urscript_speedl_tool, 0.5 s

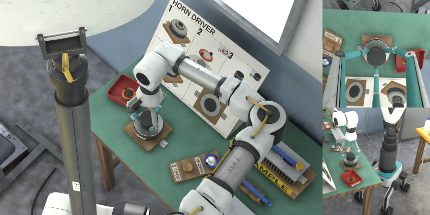R 13 1554 846, 0 100 0, -30 0 95, 52, tips 0 -31 199, 28 15 199, -29 17 199. Camera 1630, 3 87 50, 100 -3 0

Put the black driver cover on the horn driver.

speedl(in_tool([0.002, 0.003, 0.001, 0.00, 0.00, 2.01]), a=5)
rq_move(202)
set_thumb([0.000, 0.000, 0.000])
set_index([0.000, 0.000, 0.000])
set_middle([0.000, 0.000, 0.000])
